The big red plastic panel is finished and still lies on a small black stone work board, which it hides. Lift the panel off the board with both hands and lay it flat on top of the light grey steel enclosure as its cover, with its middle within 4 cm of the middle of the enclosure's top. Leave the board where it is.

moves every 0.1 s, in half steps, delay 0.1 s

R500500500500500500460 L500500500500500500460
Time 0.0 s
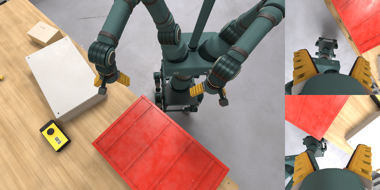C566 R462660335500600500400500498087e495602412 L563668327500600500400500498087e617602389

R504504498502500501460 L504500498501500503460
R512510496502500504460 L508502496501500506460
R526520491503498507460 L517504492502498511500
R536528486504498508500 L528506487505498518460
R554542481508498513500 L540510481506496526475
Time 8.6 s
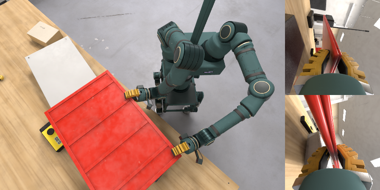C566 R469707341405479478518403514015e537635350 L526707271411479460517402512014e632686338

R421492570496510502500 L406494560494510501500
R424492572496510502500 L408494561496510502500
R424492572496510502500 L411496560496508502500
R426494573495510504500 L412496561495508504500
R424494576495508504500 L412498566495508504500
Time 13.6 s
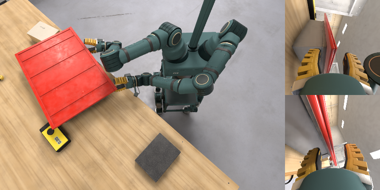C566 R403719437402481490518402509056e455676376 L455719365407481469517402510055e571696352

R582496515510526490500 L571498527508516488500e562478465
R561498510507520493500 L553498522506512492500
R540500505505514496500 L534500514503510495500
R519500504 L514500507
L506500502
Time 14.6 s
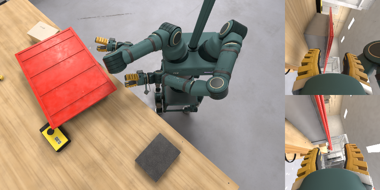C566 R420718439401488507512401500056e460671370 L470719370403489480511401503055e586690344

hold
hold
hold
hold
hold
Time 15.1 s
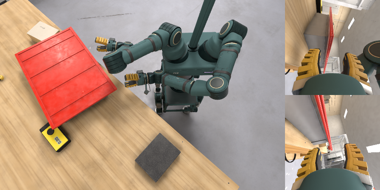C566 R420718439401488507512401500056e460671370 L469719370403489480511401503055e586690344

done
